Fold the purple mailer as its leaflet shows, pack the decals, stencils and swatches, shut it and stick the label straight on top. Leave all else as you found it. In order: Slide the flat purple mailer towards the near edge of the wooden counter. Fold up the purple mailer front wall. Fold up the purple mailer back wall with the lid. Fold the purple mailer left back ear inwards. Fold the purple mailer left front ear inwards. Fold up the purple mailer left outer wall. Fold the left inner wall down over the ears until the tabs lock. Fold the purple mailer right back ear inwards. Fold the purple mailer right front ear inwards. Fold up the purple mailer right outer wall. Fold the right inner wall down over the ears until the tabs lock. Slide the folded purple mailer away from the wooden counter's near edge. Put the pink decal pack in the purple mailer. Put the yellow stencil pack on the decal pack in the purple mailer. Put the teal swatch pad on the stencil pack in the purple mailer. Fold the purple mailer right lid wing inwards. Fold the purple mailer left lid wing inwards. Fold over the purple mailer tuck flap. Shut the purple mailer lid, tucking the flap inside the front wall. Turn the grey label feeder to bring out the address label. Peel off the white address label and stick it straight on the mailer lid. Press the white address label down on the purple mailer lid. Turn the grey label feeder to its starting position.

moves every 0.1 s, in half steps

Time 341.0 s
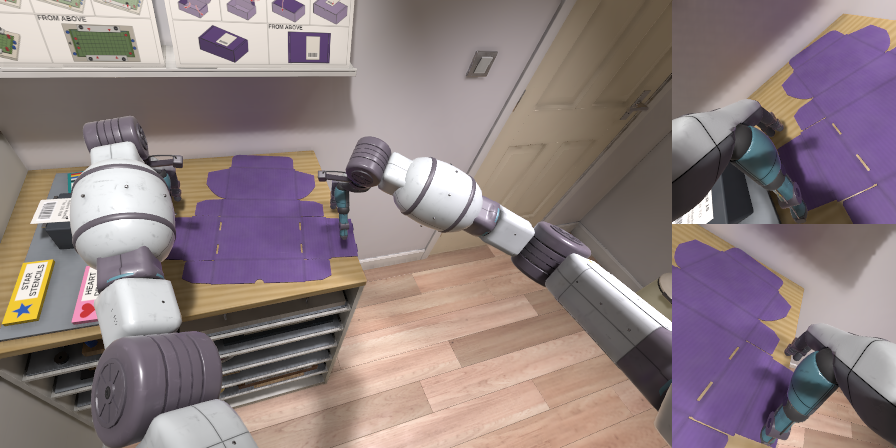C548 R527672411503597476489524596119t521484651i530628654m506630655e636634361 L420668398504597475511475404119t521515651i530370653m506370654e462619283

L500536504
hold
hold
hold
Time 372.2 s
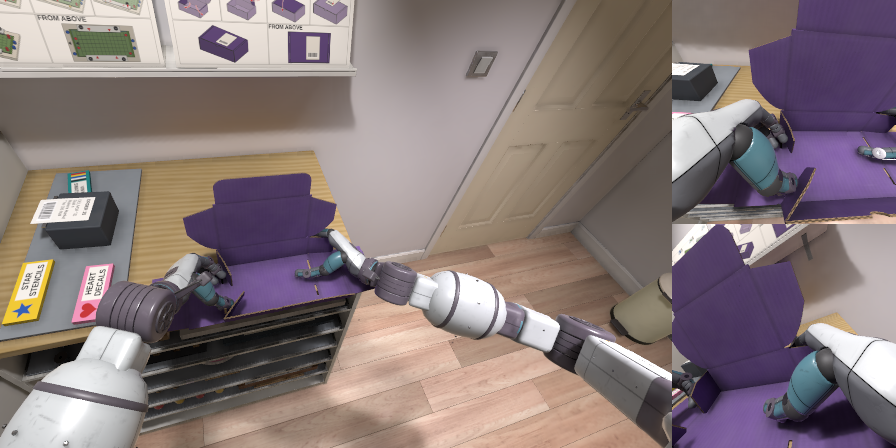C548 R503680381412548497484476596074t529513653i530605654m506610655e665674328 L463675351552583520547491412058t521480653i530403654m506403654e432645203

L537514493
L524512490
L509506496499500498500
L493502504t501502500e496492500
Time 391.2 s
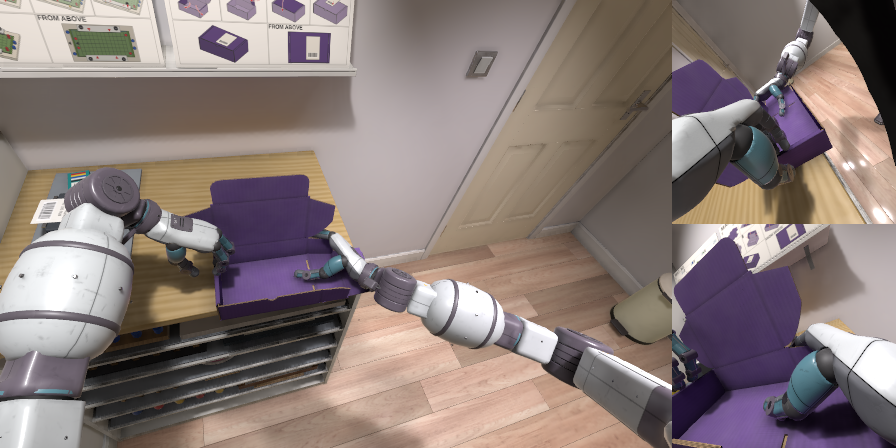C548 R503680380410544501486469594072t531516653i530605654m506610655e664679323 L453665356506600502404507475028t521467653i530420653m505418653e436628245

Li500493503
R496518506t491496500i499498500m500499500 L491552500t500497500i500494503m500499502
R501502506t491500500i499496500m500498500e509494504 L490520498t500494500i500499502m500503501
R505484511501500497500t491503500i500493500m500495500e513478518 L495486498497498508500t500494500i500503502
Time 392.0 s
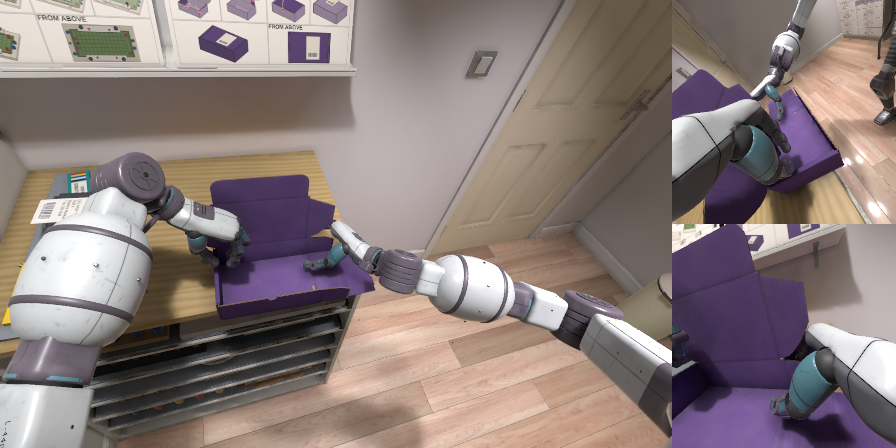C548 R508676384426567504481475595057t522522653i530595654m506603654e666663338 L464659360502600501404502474014t522458653i529426654m506424654e436625247

R545494518496506448500t500498500m500497500 L573534526t500499500i500502500m500501500e518516522
R545492518494504452500m500495500 L544556516501500502500t500495499i500504499m500503500
R535496512493502463500m500495500 L519560506t499504501i500497501m500501501
R515496504496500482500t500499500i500501500 L503532501500500500500i500498501
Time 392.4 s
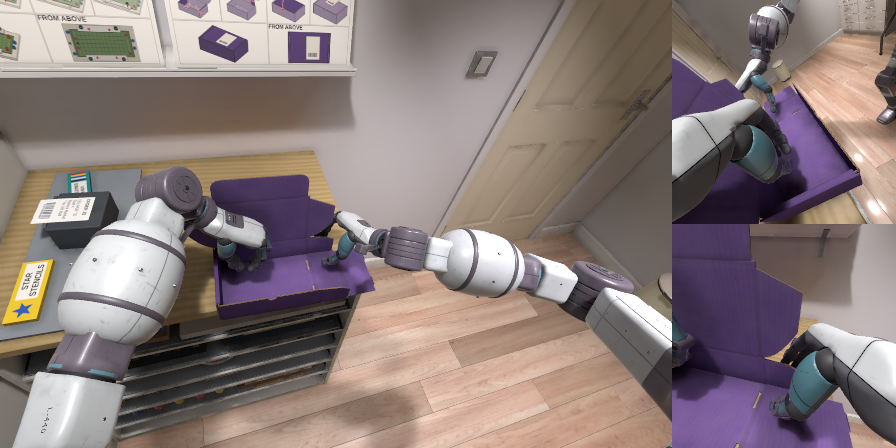C548 R517676387449586503478484596058t521519653i530597654m506598654e666648348 L473669363500600500403500474009t522456653i529427654m506425655e440630250

R504500498 L497508499
R502502499499500498500
hold
hold
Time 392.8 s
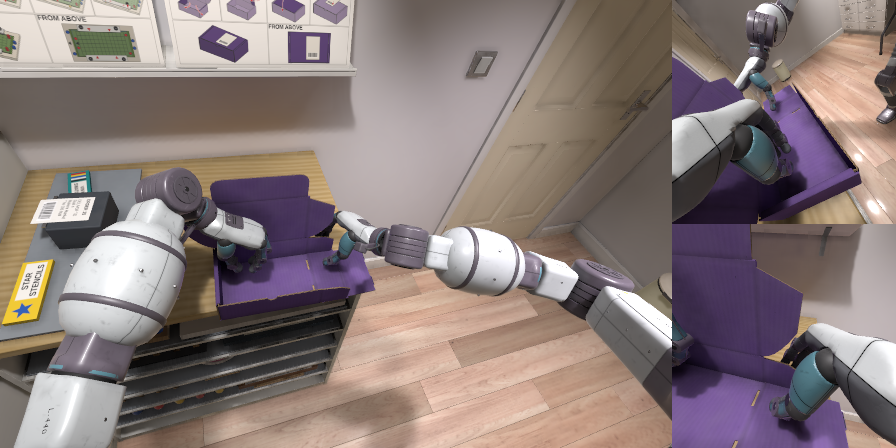C548 R518676387450587502478485596059t521518653i530597654m506598654e666647348 L473669363500600500404500474012t521458653i529426655m506425655e440630250

R511500504496498491500 L498530501
R524500508490498480500 L499556503
R532500511487498473500 L501568502
R532500511484498472500 L500562500
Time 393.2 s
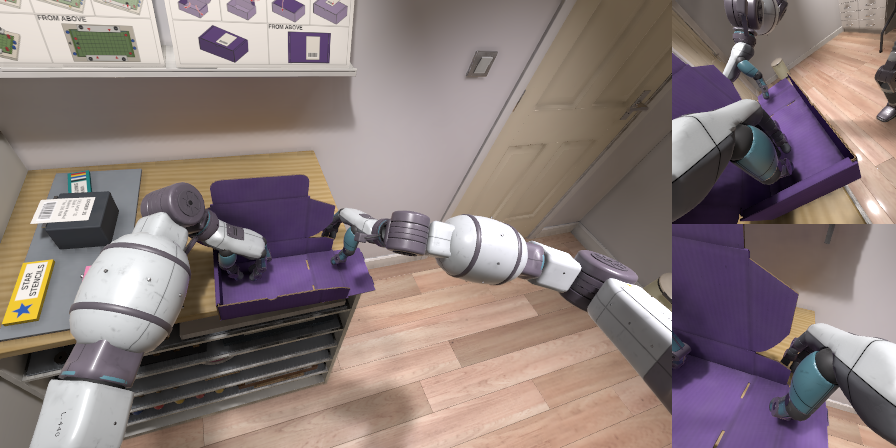C548 R523676388463593495475495597059t521518653i530597654m506597654e665643351 L472679363500600500404500474012t521458653i529426655m506425655e441634250

R521498507489498483500 L500552500
R507500501496498493500 L502540499
L499540498i500499500
hold
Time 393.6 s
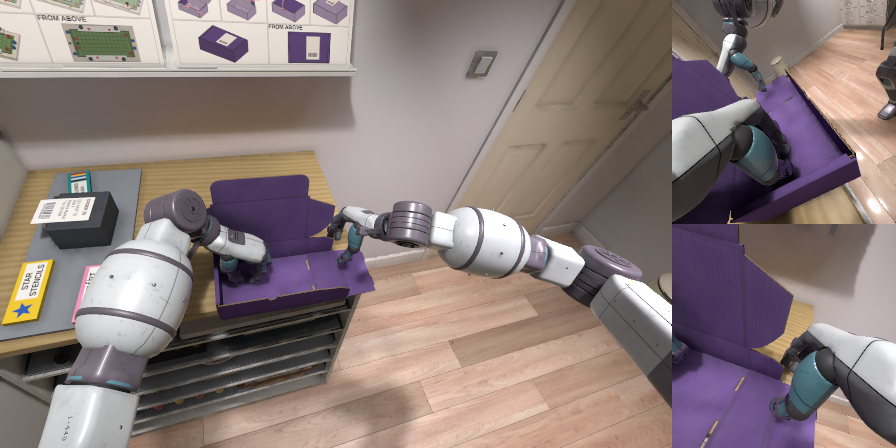C548 R526675388468594492474500597059t521518653i530597654m506597654e664640353 L473681363499600501404500474013t521459653i529427654m506425655e442636250

R496506506 Li501498500
Lt501499500i501498500m500501499
hold
hold
R495504507 Li500498500
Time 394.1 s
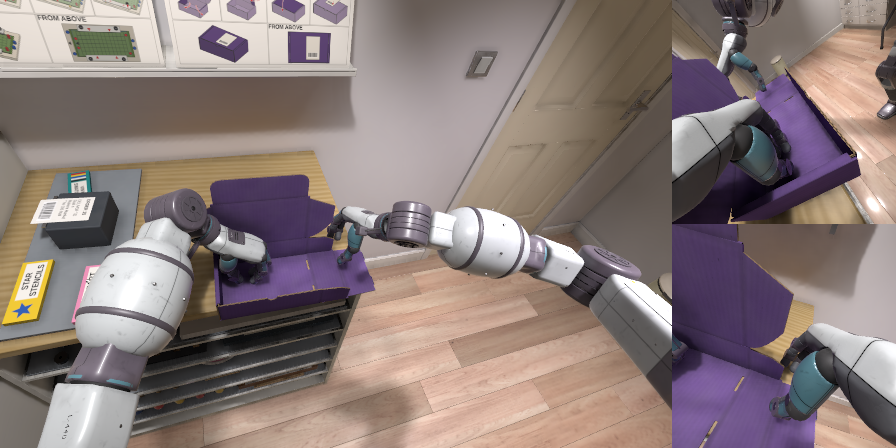C548 R526675388468594492474500597059t521518653i530597654m506597654e664640353 L472682363499600500404499473012t522458653i530426654m506426654e442636250

R493504508 Lt500496499i500501500m500501500
R495504507 Lt501493498i500503499m500502499
R496504506 Lt501490497i500506499m500503499
hold
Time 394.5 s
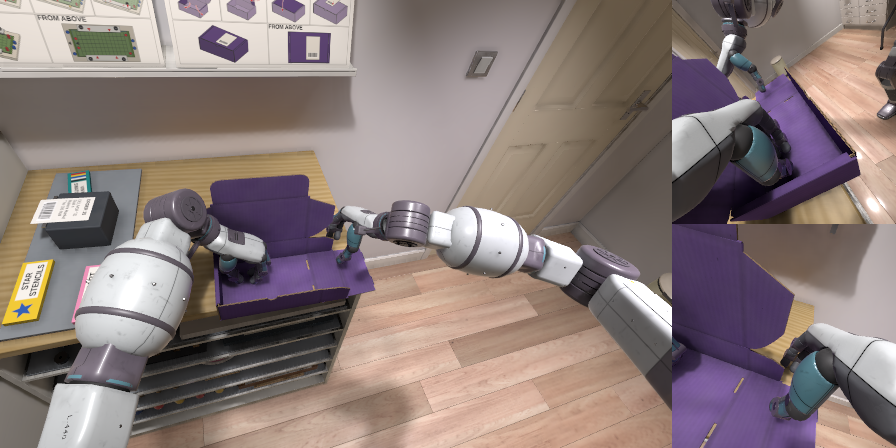C548 R525676389468594492474500597059t521518653i530597654m506597654e664640353 L473682364499600500404499473007t522455652i530427653m506429653e442636250

Lt501489497
R495504503
R484504495497500508500 Lt500497500
R476506483496500515500 Lt500500501i500500501
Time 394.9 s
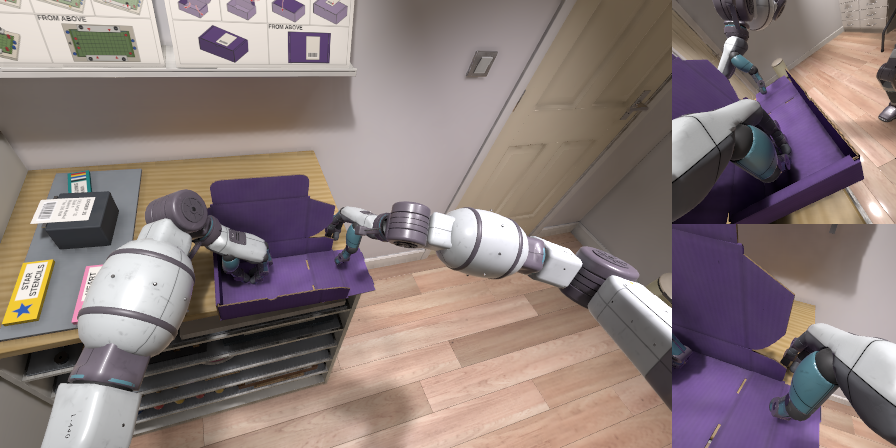C548 R524676387465593491474500597059t521518653i530597654m506597654e664641353 L474682364501600500404501474000t522448650i530431652m506430653e443637250

R486506471e510508493 Lt500502501i500499501m500499501
R499502462497502504500 Lt500504501i500499501m500498501
R501502457497508504500 Lt500506502i500498501
R495506453496512504500 Lt499507502i500497501m500497501
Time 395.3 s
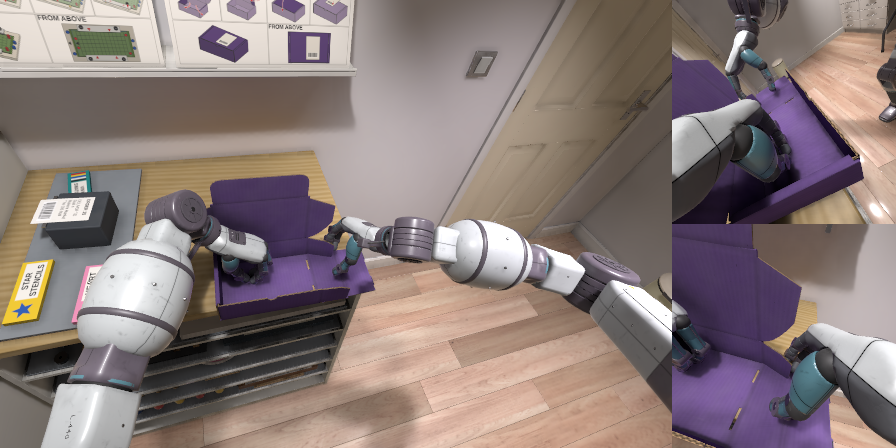C548 R523676380460591490477500597060t521518653i530599654m506597654e666643351 L474682364501600501404501474000t522448650i530431653m506429653e443637250

R485504456495514507500i500498500
R475504459494516510500 Lt499508503i500496502
R464504464495518512500i500497500e468530494
R459506471496518511500
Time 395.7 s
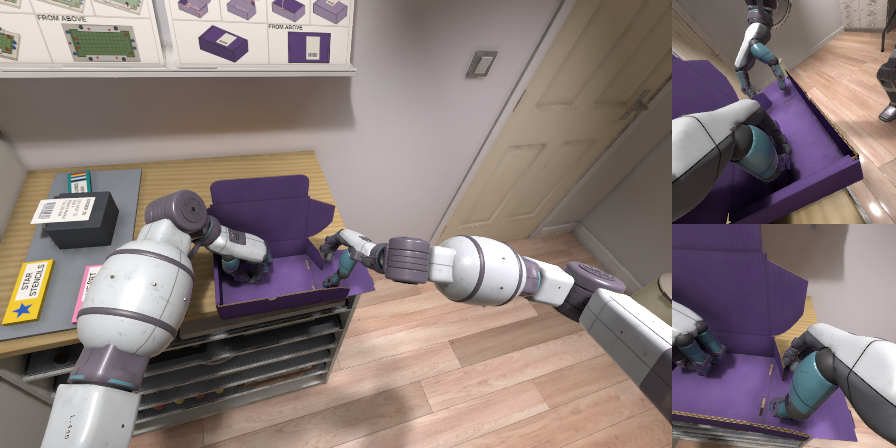C548 R518676370451587493490503600059t521518653i530598654m506597654e662650349 L474682364501600501404501474000t522448650i529430653m506428653e443637250

R453506479500520509500i500497500 L492536497
R447504484504522507500
R444504490509526504500 Lt499509503
R445504496513528500500e411526496
